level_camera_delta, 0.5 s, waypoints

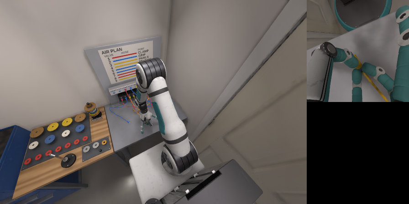R -35 825 431, 25 92 -31, -57 39 72, 12, tips 0 -12 130, 93 -31 143, 10 10 132, -10 11 132, -93 -30 143. Base. Camera 880, 0 77 64, 100 0 0

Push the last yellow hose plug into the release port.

R490477506504483502488t500503499i497501502m495497497r504497497l503501501
